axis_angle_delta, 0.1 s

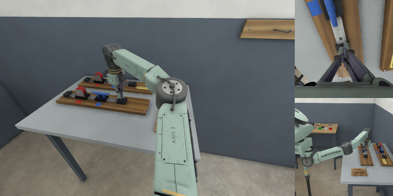R 717 403 69, 0 0 -100, 100 -5 0, 0. Base. Camera 237 33 467, 75 31 -58, 38 -93 0

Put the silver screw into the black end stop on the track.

position: 0.2 -0.1 -0.2; rotation: 0.00 0.00 -1.00 14.3; gripper: 0.0
base: 0.0 0.0 0.0
